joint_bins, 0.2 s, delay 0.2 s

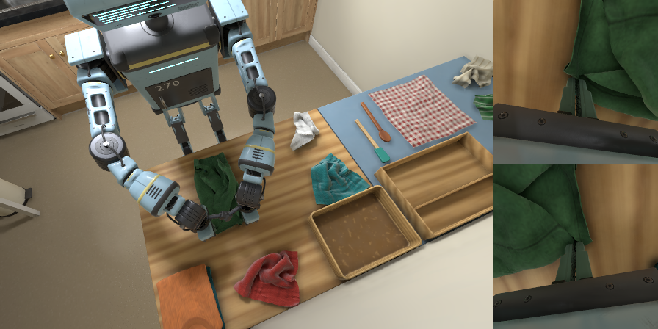R joints 105 8 -106 47 102 -66 -53, 637 -82 819, 3 14 -99, 100 -1 3, 4. L joints 101 2 -96 37 93 -70 -55, 643 49 817, 3 -14 -99, -100 -1 -3, 4. Torso joints 436. Base. Camera 888 6 1704, -45 13 -88, 37 93 -5

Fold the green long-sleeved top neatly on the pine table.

131 128 123 129 133 130 128 0 128 128 128 129 128 128 129 13 128 128 128 128
